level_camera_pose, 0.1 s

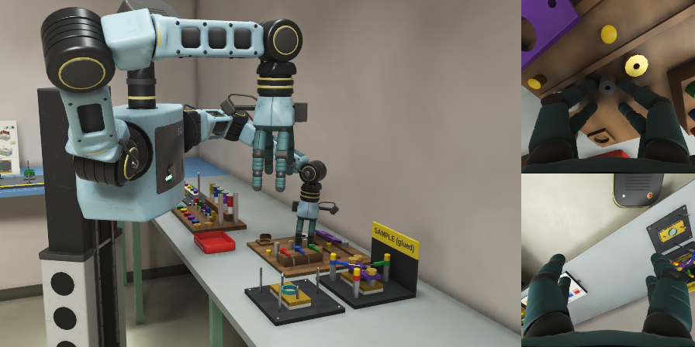R 24 185 894, 0 100 0, 16 0 99, 112, tips 19 -66 131, 19 66 131, -19 66 131, -19 -66 131. L 137 538 1591, -10 99 1, -13 0 -99, 30, tips 19 23 131, 19 -23 131, -19 -24 132, -19 23 131. Base. Camera 566, 0 20 98, 100 -1 0
R506546473500600500516500599112t500500500i500500500m500500500r500500500 L534635648490599501487500401030t500500500i500500500m500500500r500500500 B500500500

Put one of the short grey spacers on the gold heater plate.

L534635648490599501487500401015t500494500i500508500m500506500r500494500
